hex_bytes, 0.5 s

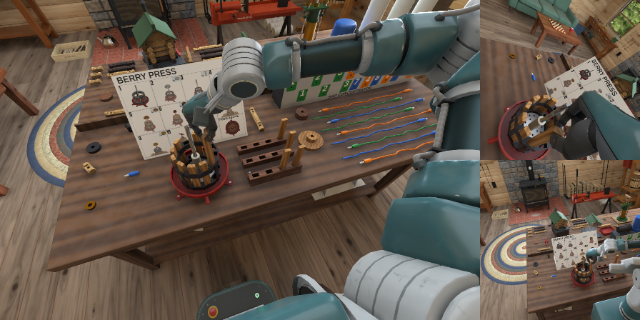R -91 378 345, 2 100 0, -88 1 48, 2, tips 15 34 124, 16 56 126, 7 45 63, -10 43 56, -22 42 51. Base. Camera 632, 0 82 58, 100 0 0

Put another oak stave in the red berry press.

7FE7C3AED768824802FFF800800800800800800800800800800800800800800800800800800
